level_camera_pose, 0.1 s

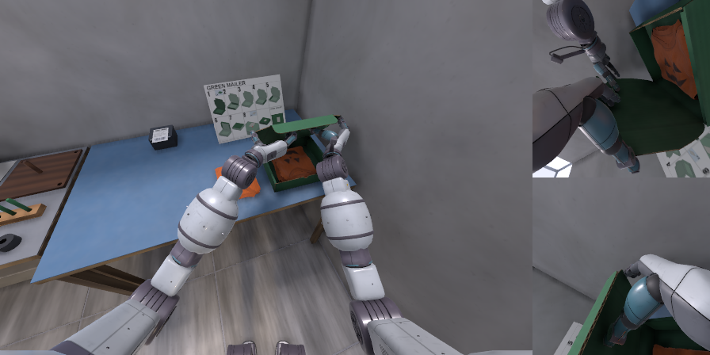R 247 436 660, -39 2 92, 92 1 39, 119, tips 22 -14 151, 30 138 150, 6 152 151. L 23 426 585, -5 0 100, -100 -1 -5, 119, tips 21 18 150, 30 -130 154, 6 -130 154. Base. Head 0 50. Camera 1457, 0 77 64, 100 0 0
R562609415461502592592501539119t500500500i500500500m500500500 L506607396495500600400499495119t500500500i500500500m500500500 B500500500 E500500

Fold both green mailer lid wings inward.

R561610414459502591591500541119t499500500i500491503m500499500 L507607396497500600400499497113t501486504
